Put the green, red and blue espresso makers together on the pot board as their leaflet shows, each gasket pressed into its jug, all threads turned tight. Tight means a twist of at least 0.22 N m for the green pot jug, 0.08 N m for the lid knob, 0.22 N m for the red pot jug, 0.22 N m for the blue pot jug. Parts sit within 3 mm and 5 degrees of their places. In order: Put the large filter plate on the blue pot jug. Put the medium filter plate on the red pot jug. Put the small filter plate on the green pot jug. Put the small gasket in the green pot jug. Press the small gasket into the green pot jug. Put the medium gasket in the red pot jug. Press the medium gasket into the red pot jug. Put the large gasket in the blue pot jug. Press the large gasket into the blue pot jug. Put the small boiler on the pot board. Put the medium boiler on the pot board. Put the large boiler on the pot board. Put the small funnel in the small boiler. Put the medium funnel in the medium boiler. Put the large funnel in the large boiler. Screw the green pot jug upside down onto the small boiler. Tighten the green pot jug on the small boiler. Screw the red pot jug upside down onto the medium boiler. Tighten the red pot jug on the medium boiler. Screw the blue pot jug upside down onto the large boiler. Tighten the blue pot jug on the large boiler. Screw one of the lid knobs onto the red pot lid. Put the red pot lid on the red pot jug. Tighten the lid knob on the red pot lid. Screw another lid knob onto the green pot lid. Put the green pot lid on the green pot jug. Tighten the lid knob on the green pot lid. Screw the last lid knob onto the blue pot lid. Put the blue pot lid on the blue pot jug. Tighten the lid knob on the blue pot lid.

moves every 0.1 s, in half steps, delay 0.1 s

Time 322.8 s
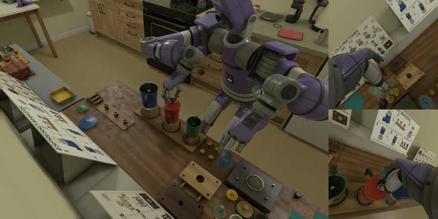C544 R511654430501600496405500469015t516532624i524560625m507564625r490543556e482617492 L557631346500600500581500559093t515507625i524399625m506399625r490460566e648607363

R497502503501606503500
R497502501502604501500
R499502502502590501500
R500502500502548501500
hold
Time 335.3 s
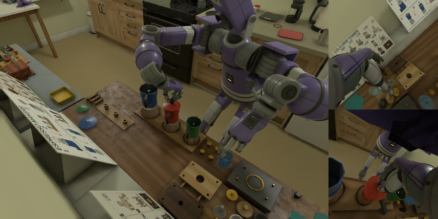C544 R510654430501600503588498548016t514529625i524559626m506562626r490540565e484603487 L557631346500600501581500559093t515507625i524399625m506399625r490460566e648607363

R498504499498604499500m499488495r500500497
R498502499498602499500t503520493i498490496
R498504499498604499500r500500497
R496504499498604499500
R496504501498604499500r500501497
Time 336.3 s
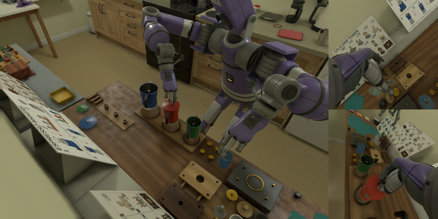C544 R510654430500600498506498400015t516531624i524559625m506562626r490541557e482594525 L557631346500600501581500559093t515507625i524399625m506399625r490460566e648607363

R498504499497608497500
R496502499499606502500
R496504499501606503500
R498504499501602503500
R499504502501604503500
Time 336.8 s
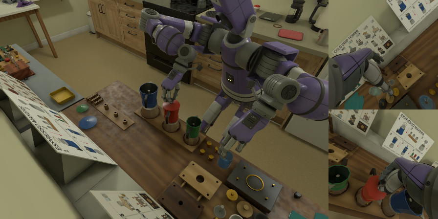C544 R509654430500600496419498442015t516531624i524559625m506562626r490542556e482591504 L557631346500600500581500559093t515507624i524399625m506399625r490460566e648607363

R499504502501604503500t501520494i498491497r500501500
R499504502501602503500
R499504502502602501500
R499504502502604501500
R500504500502576501500
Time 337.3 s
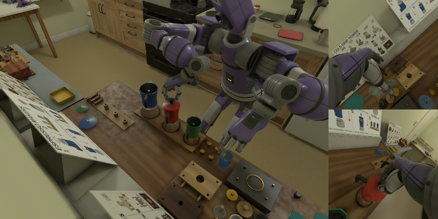C544 R509654430497600497403498525015t516530624i523559625m506562625r490543556e488595479 L557631346500600500581500559093t515507624i524399625m506399625r490460566e648607363

R502504501502534501500
R499504502502508501500
Rt500521493i499491497m500490496
Re505488498
R500500500500500500500e497500501
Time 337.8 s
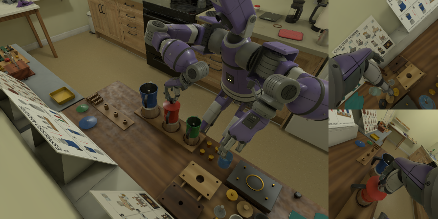C544 R509654430496600499424498565015t515530624i523559625m506561625r490543556e491594474 L557631346500600500581500559093t515507625i524399625m506399625r490460566e648607363

hold
hold
hold
hold
R499502502502496501500t501518494i498493497m500491496
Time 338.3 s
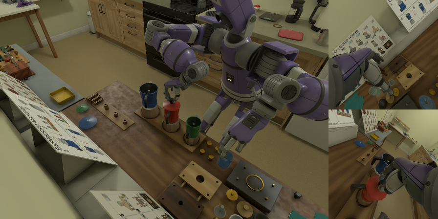C544 R509654430496600499424498565015t515530624i524558625m506562626r490543556e491594474 L557631346500600500581500559093t515507625i524399625m506399625r490460566e648607363

R499504502502494501500t500508498i499497499m500496498e502492501
R499504502502492501500t500499500i500501500m500501500e504484501
R499502502500492500500t500499500e506482500
R499502502500492500500t500499500i500502500m500502500e506480502
R500502500500484500500t499499500i500502500m500503500e507472505
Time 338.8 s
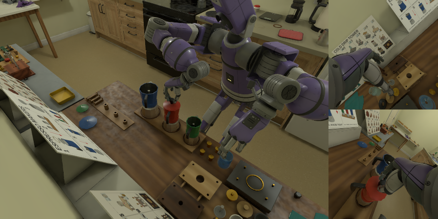C544 R509655430496600499420497560019t515528625i524559625m506563626r490543556e492591474 L557631346500600501581500559093t515507625i524399625m506399625r490460566e648607363

R500500500500448500500t499497500i500505500m500505500e513436522
R500496500500410500500t499494499i500509500m500506500r500498505e505434546
R501494503501392498500t499494499r500499505
R501494503501386498500r500499505
R500494500501388498500t500501500r500499505
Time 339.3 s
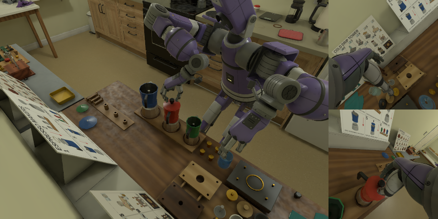C544 R510654430498600498400498495033t515521624i524569625m506569626r490542560e492580483 L557631346500600501581500559093t515507625i524399625m506399625r490460566e648607363

R502496501501390498500r500499505
R502498501498392499500r500499504e473526624
R499498502498390499500t500502500
R500498500499402497500
R498500499499414497500e500520566
